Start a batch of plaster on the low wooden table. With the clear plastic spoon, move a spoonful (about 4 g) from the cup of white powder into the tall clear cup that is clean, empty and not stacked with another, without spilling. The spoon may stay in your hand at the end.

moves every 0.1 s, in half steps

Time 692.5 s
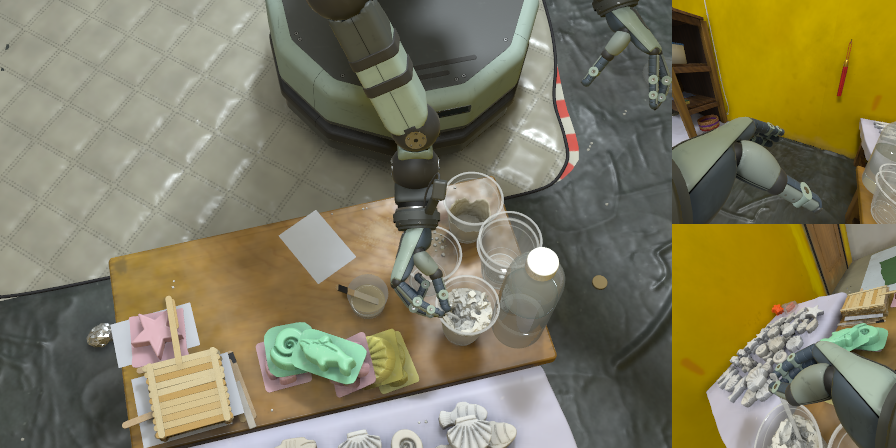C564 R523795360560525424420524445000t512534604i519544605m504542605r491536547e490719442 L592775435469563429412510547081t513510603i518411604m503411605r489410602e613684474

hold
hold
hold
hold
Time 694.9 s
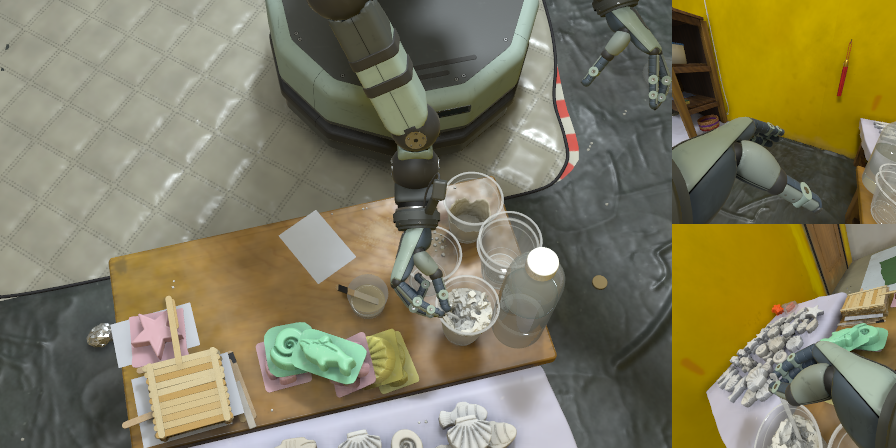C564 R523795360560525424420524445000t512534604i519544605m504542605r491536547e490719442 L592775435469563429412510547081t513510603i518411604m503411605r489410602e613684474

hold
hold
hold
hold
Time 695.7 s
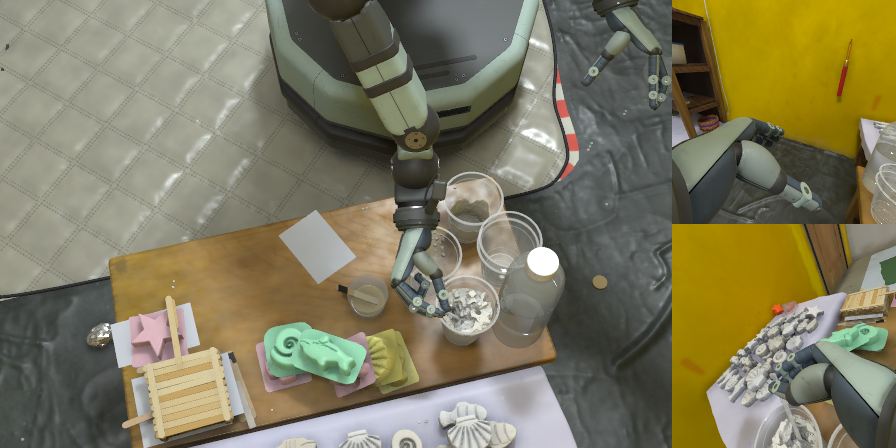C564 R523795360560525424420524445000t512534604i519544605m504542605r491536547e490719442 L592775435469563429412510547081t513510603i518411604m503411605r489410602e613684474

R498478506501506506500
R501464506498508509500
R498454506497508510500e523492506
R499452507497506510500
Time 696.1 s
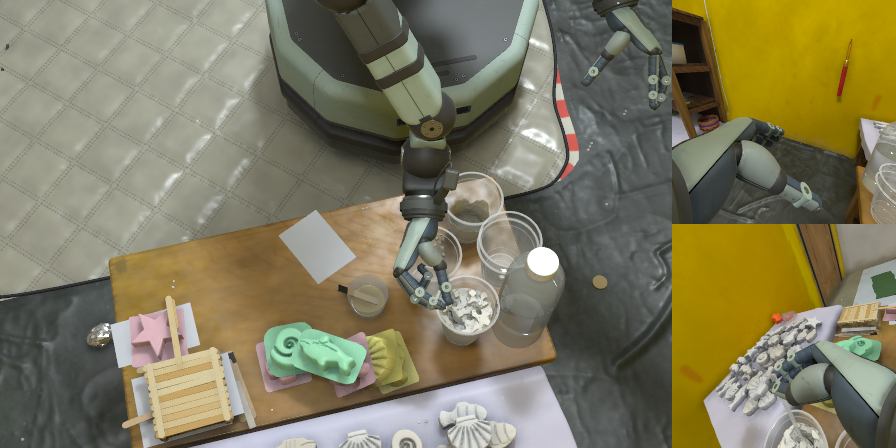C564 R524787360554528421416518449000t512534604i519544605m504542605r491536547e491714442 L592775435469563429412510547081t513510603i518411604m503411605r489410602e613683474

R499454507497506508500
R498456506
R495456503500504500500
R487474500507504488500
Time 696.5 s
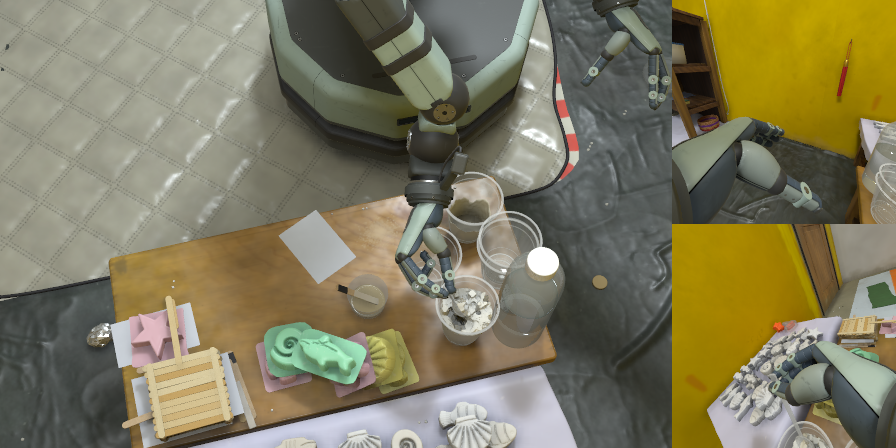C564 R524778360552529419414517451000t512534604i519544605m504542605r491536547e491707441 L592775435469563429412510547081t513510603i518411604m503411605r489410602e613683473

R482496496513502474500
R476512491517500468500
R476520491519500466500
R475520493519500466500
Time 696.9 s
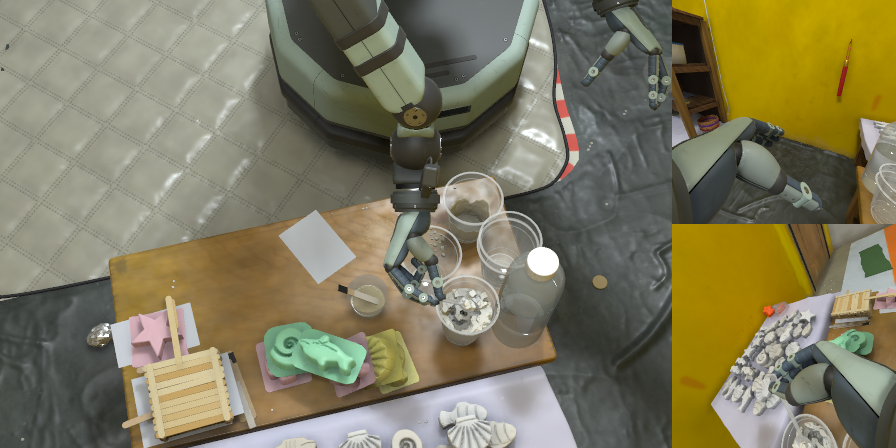C564 R520781358557526422421542456000t512534604i519544605m504542605r491536547e483703439 L592775435469563429412510547081t513510603i518411604m503411605r489410602e613683473

R477522494519500466500
R478522493519500466500
R478524493519500466500
R475522493519500466500
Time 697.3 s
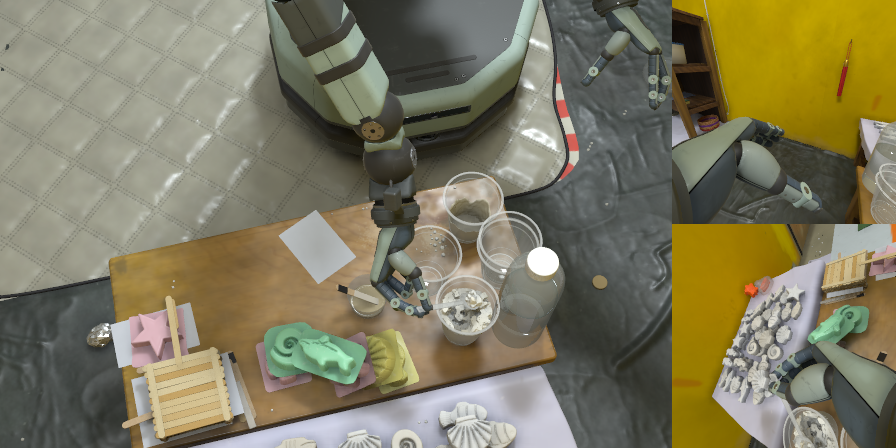C564 R516786356562522425433565464000t512534604i519544605m504542605r491536547e474704438 L592775435469563429412510547081t513510603i518411604m503411605r489410602e612683473

R477522494517498465500
R478522493517498465500
R478524493517500468500
R477522494517500468500
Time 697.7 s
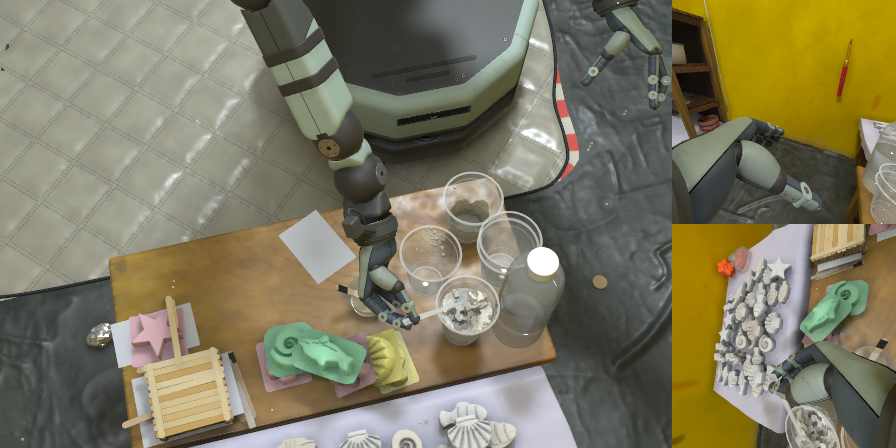C564 R512790354567516427452584474000t512534604i519544605m504543605r491536547e466708438 L592775435469563429412510547081t513510603i518411604m503411605r489410602e612683473

R478522496517500468500
R480516497515500474500
R486512499510498480500
R490506503506498489500
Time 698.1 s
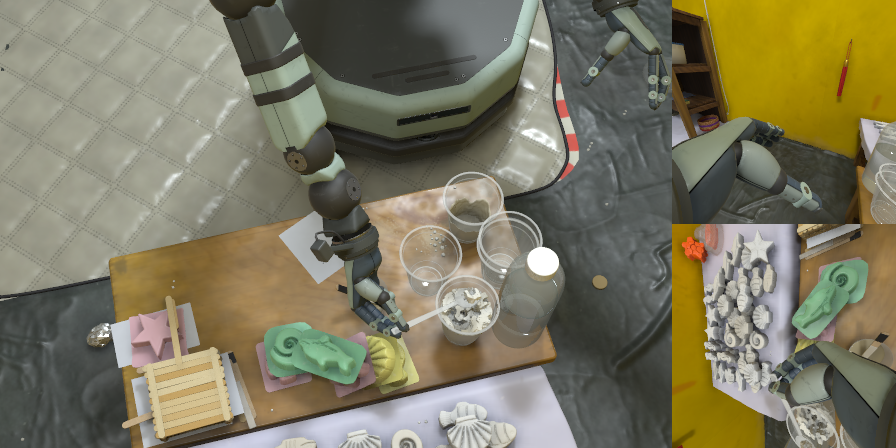C564 R508794352569511429467593482000t512534604i519544605m504543605r491536547e461714439 L592775435469563429412510547081t513510603i518411604m503411605r489410602e612683473

hold
hold
hold
hold
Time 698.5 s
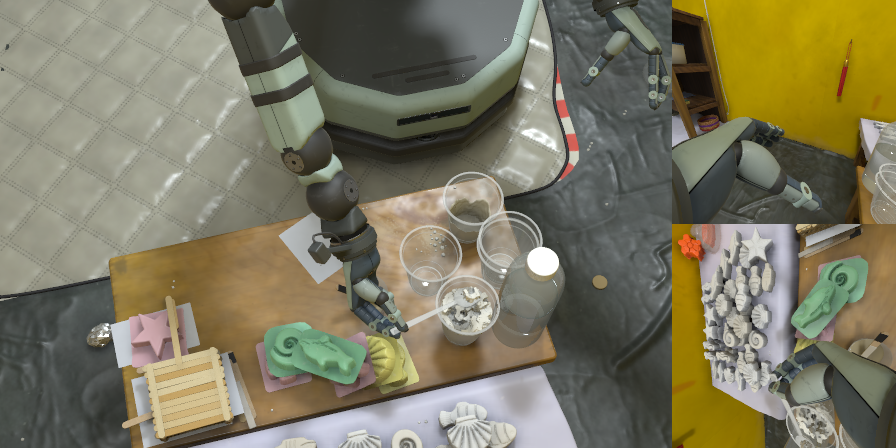C564 R508794353570511429468593483000t512534604i519544605m504543605r491536547e461714439 L592775435469563429412510547081t513510603i518411604m503411605r489410602e612683473

hold
R498500506
R490498515
R483498528
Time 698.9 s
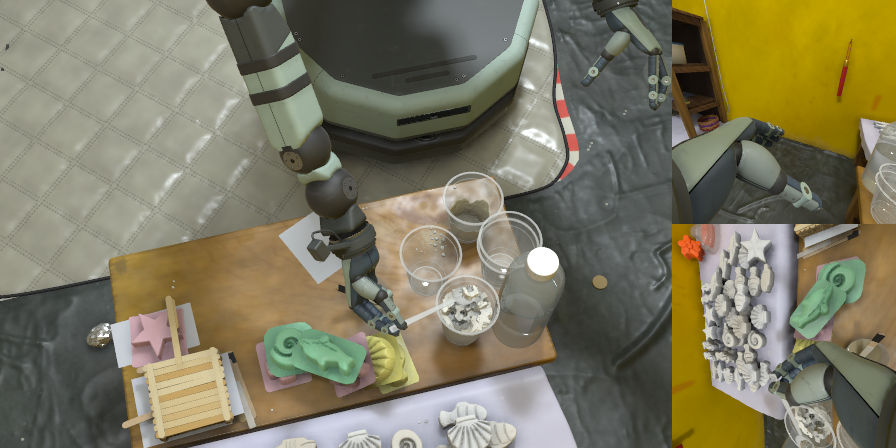C564 R507794354569511429468593483000t512534604i519544605m504543605r491536547e460714439 L592775435469563429412510547081t513510603i518411604m503411605r489410602e612683473

R474498543497498500500
R470498555496496502500
R465498561498494503500
R466498560496494505500e479488504
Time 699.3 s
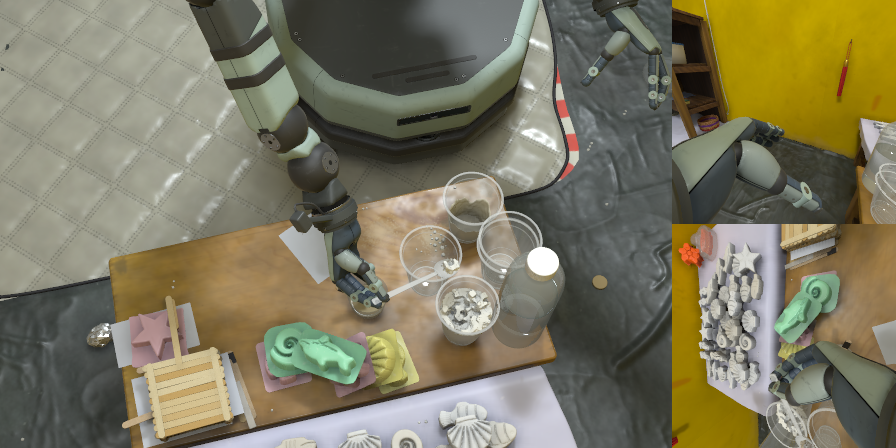C564 R501793365571511431467592480000t512534604i519544605m504543605r491536547e451709440 L592775435469563429412510547081t513510603i518411604m503411605r489410602e612683473

R473500550490494513500e497490500
R485500539485494519500
R499498524482494526500
R507500513481496531500
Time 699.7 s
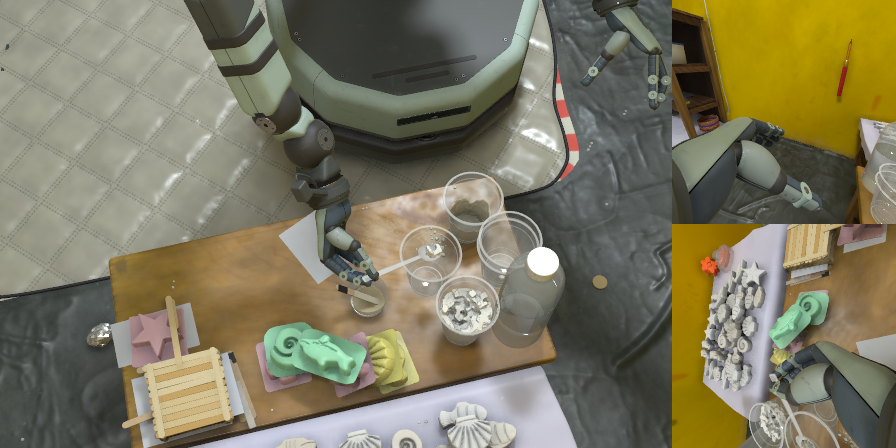C564 R499793372572515432454583469000t512534604i519544605m504543605r491536547e449705441 L592775435469563429412510547081t513510603i518411604m503411605r489410602e612683473

R515498507479496530500
R518498509479494530500
R521494512479494530500
R523494513478494528500
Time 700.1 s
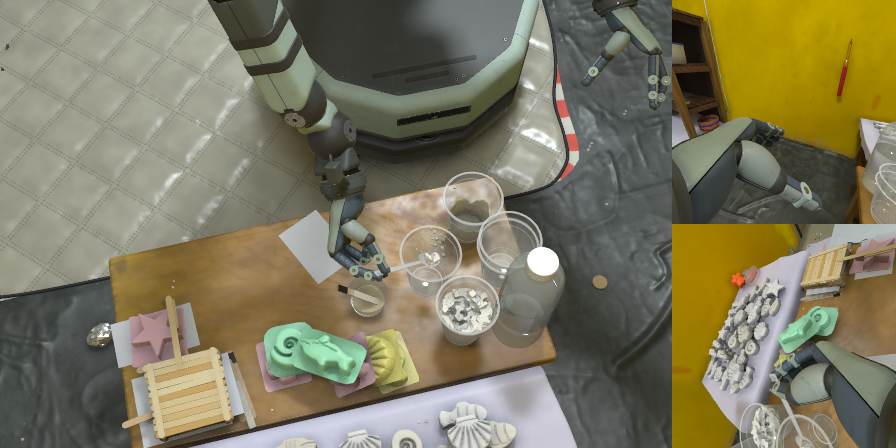C564 R504792373571520433439566456000t512534604i519544605m504543605r491536547e456704439 L592775435469563429412510547081t513510603i518411604m503411605r489410602e612683473

R523492516478492528500
R525492517478492528500
R525488517476492527500
R526490518476492527500
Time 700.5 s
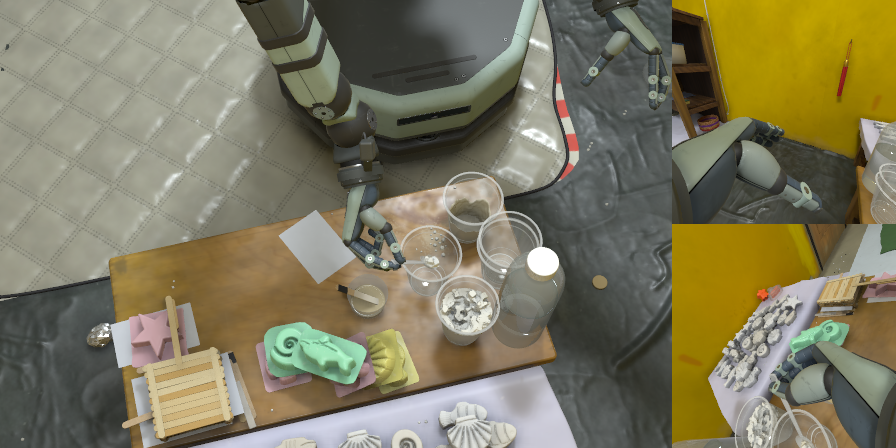C564 R509790376571523433431544443000t512534604i519544605m504542605r491536547e464703438 L592775435469563429412510547081t513510603i518411604m503411605r489410602e612683473

R526490518476492527500
R528492519476490527500
R527492521476490527500
R526494523476490524500
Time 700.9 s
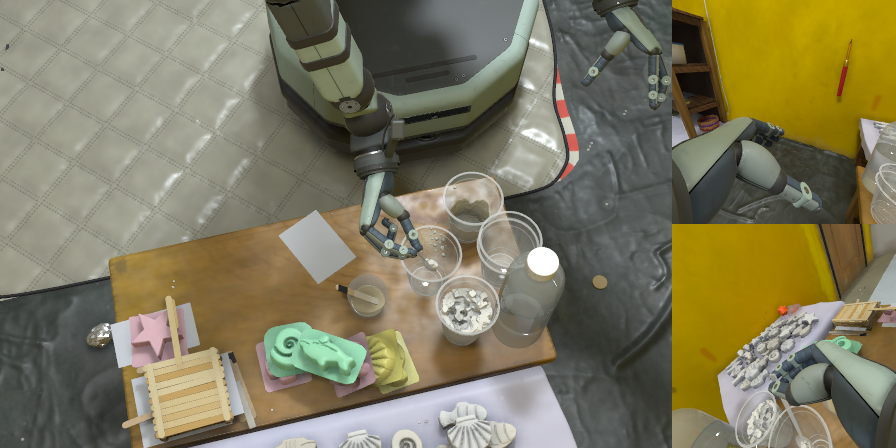C564 R515788380570526434429519432000t512534604i519544605m504542605r491536547e473704438 L592775435469563429412510547081t513510603i518411604m503411605r489410602e612683473

R526496525476488524500
R526498525474488523500
R525500527474488523500
R522502527473488525500
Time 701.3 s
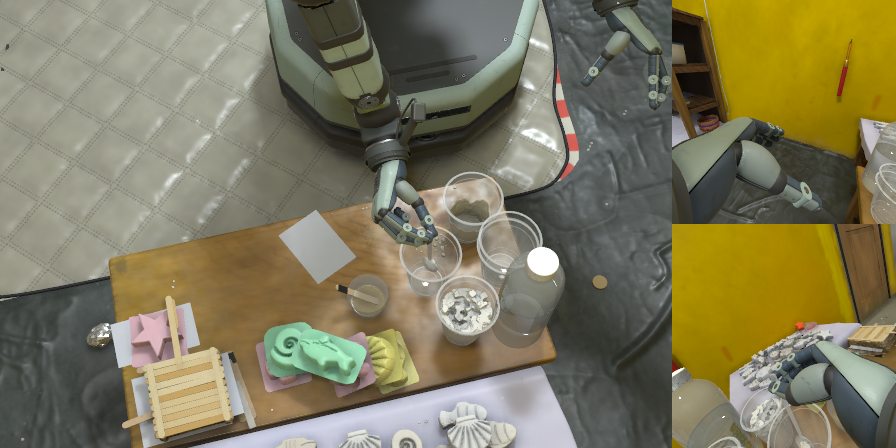C564 R521787385572527436435494424000t512534604i519544605m504542605r491536547e482707439 L592775435469563429412510547081t513510603i518411604m503411605r489410602e613683473

R521504529471490523500
R519506530471490521500
R519508530471490521500
R519508530471492521500
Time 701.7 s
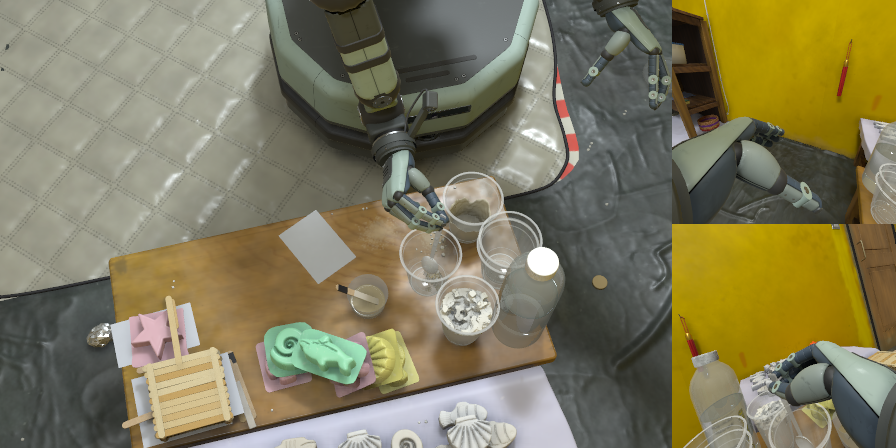C564 R525788391573525436444468424000t512534604i519544605m504542605r491536547e490713441 L592775435469563429412510547081t513510603i518411604m503411605r489410602e613683473

R517508531471492521500
R517508531471492521500
R513506525476492517500
R511504519484494510500
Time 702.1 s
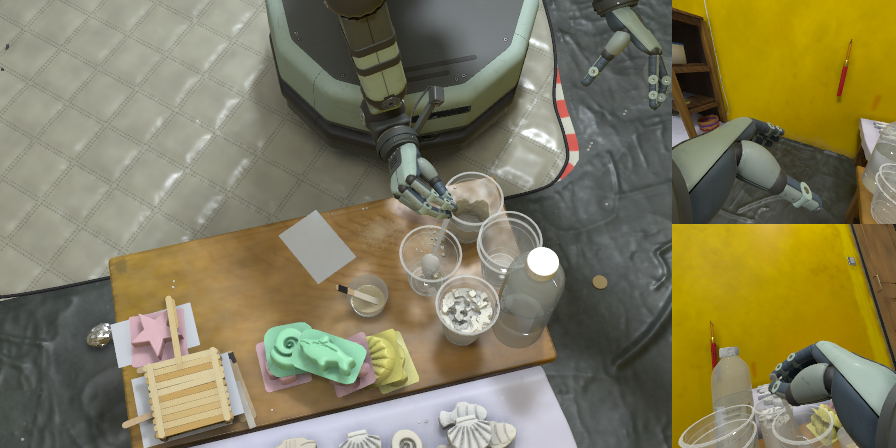C564 R529790396573523436454447429000t512534604i519544605m504542605r491536547e494720444 L592775435469563429412510547081t513510603i518411604m503411605r489410602e613683473

R504502511492498507500
R501502506
hold
hold
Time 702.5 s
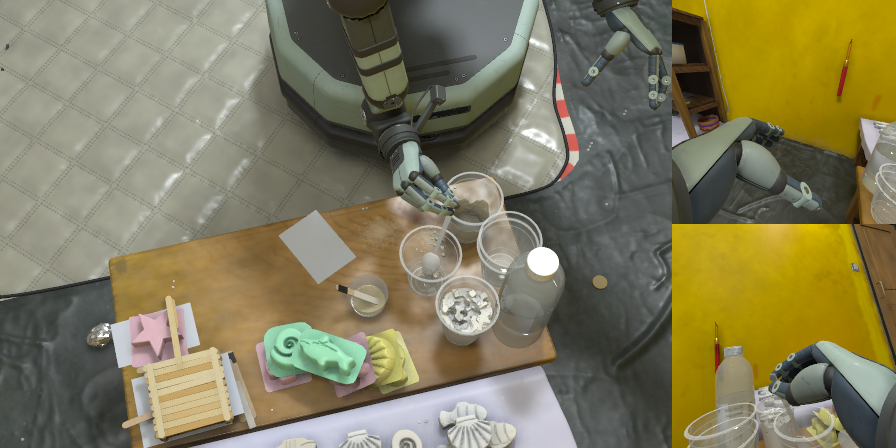C564 R529790397573523436455445430000t512534604i519544605m504542605r491536547e495721445 L592775435469563429412510547081t513510603i518411604m503411605r489410602e613683473

hold
R494484495504502495500
R489466489512506491500
R485444480520510485500
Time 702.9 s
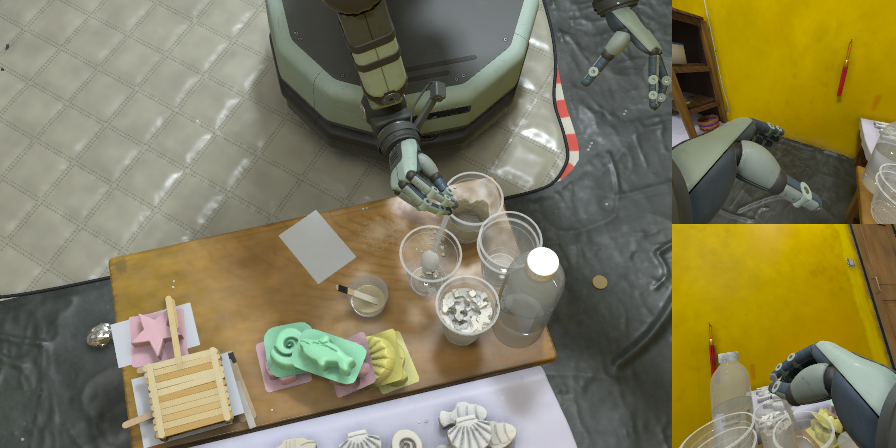C564 R528785396572524435451451428000t512534604i519544605m504542605r491536547e494717443 L592775435469563429412510547081t513510603i518411604m503411605r489410602e613683473

R483432476525514481500
R484426472526514480500
R485430468526514480500
R493444454524516479500
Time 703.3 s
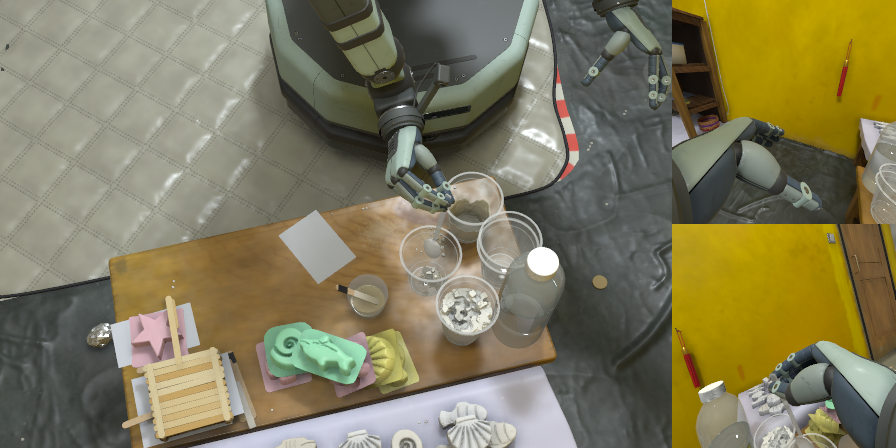C564 R525771388568526432437473427000t512534604i519544605m504542605r491536547e482700439 L592775435469563429412510547081t513510603i518411604m503411605r489410602e613683473

R499462436522520479500
R505482420519522479500
R509498411518522481500e481558498
R509514411515522481500
